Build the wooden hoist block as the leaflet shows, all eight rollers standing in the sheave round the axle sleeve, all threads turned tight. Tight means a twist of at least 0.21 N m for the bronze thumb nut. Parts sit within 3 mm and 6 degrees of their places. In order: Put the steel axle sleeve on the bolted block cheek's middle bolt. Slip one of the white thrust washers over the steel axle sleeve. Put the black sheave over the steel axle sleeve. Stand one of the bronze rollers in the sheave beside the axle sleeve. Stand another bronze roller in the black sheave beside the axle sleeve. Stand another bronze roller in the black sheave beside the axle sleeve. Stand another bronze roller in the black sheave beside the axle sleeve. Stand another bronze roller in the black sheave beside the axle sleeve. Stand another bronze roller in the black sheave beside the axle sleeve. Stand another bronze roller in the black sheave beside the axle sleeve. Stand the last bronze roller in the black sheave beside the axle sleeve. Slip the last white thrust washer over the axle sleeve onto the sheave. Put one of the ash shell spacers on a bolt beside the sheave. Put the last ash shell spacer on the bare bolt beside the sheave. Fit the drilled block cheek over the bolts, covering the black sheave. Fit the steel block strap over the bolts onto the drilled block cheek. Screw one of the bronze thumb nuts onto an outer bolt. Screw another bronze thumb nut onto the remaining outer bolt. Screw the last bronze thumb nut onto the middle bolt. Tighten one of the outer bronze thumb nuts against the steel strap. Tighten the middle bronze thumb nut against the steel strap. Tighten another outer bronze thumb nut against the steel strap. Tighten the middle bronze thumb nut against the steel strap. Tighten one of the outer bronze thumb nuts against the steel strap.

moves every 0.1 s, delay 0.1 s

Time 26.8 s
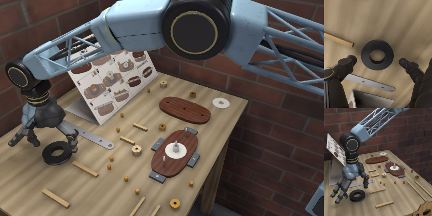C539 R416658398500600500401500517103t500436676i530623658m500563678r470623658e517542368

R501514502
R501517502
R500513501
R501507500
hold
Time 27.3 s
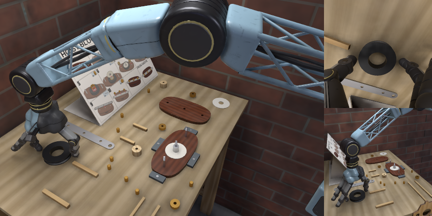C539 R416665399500600500401500517103t500436676i530623658m500563678r470623658e516546368

hold
R500500500
hold
Rt500505500m500498500
Rt500507500m500496500
